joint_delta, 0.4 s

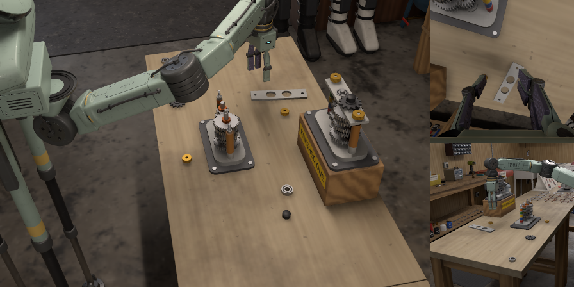R joints 20 111 -90 68 110 -97 35, 809 165 144, -1 0 -100, -25 97 0, 62. Torso joints 606. Base. Camera 459 -1108 1054, 11 73 -68, 98 -19 -4

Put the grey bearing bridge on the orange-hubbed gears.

R364434441289447523582500 B500500500
